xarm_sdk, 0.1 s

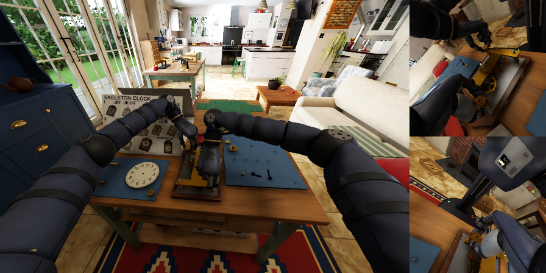R 439 -7 84, 0 0 -100, -100 9 0, 16, tips 16 32 124, 24 62 125, 6 64 125, -10 43 56, -22 42 51. L 614 114 86, 0 0 -100, 44 90 0, 26, tips 15 -26 125, 24 -67 125, 6 -67 126, -10 -40 66, -21 -39 59. Base. Camera 137 5 509, 80 5 -60, 6 -100 0
right.set_servo_cartesian([438.6, -7.0, 84.4, 179.8, 0.1, -95.1])
right.set_gripper_position(142)
right.move_thumb(16.3, 31.9, 123.9)
right.move_index(23.5, 62.3, 125.1)
right.move_middle(6.2, 63.5, 125.5)
right.move_ring(-10.3, 42.8, 55.7)
right.move_little(-21.8, 41.6, 51.0)
left.set_servo_cartesian([613.9, 114.1, 86.0, 179.8, -0.1, 153.6])
left.set_gripper_position(232)
left.move_thumb(14.8, -26.1, 124.8)
left.move_index(23.6, -67.2, 125.4)
left.move_middle(6.4, -67.4, 125.6)
left.move_ring(-10.0, -40.2, 66.1)
left.move_little(-21.2, -39.5, 59.2)
base.move(0.0, 0.0, 0.0)

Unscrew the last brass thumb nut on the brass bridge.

right.set_servo_cartesian([438.7, -5.2, 84.6, 179.9, -0.4, -97.1])
right.set_gripper_position(139)
right.move_thumb(16.3, 30.9, 123.9)
right.move_index(23.5, 63.3, 125.1)
right.move_middle(6.2, 64.5, 125.5)
right.move_ring(-10.6, 42.3, 55.9)
right.move_little(-21.1, 40.8, 51.8)
left.set_servo_cartesian([613.9, 116.1, 86.1, 179.8, -0.1, 155.6])
left.set_gripper_position(138)
left.move_thumb(14.8, -32.1, 124.8)
left.move_index(23.6, -62.2, 125.4)
left.move_middle(6.4, -61.4, 125.6)
left.move_ring(-10.1, -40.1, 65.7)
left.move_little(-20.9, -39.5, 59.2)
